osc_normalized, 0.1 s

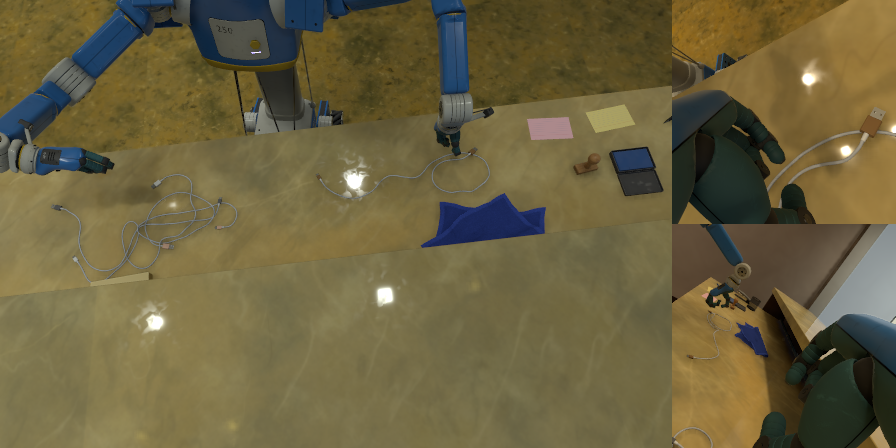R 608 -221 297, -14 45 -88, 7 89 45, 17, tips 17 24 107, 17 70 108, 6 43 74. L 373 625 70, 39 29 -87, 79 39 48, 13, tips 18 -27 107, 17 -67 108, 7 -43 74. Base. Camera 1065 407 1226, -36 -7 -93, -9 100 -5

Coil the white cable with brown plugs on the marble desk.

[0.000, 0.000, 0.000, 0.000, 0.000, 0.000, 0.65, 0.000, 0.000, 0.000, 0.000, 0.000, 0.000, 0.000, 0.000, 0.000, 0.038, -0.128, 0.017, -0.002, 0.044, -0.073, 0.74, 0.000, 0.000, 0.000, 0.000, 0.000, 0.000, 0.000, 0.000, 0.000, 0.000, 0.000, 0.000]
